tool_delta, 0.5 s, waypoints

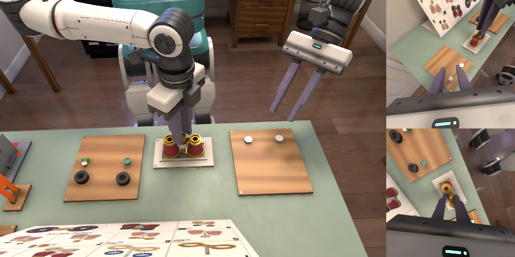R -40 479 389, 0 100 0, 56 0 83, 25. L 196 441 419, -41 79 -46, -75 0 66, 34. Base. Camera 559, -2 76 65, 100 3 0

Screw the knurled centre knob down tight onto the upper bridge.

R500500500500500500475 L500500500
